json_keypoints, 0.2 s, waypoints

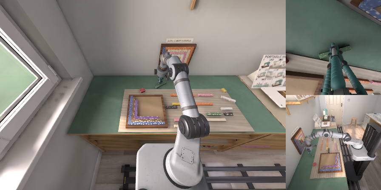R 751 3 820, 17 1 -99, 89 -44 15, 4. Base. Head 0 50. Camera 17 169 1519, 64 0 -77, 0 -100 0
{"arm": {"points": [730.7, 1.7, 938.6, 740.3, 7.8, 818.5, 761.9, -2.8, 822.2]}, "base": [0.0, 0.0, 0.000], "head": [0.001, 0.881]}

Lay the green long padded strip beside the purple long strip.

{"arm": {"points": [729.7, 0.6, 958.9, 718.4, 16.0, 836.1, 775.6, -12.0, 844.2]}, "base": [0.0, 0.1, 0.000]}
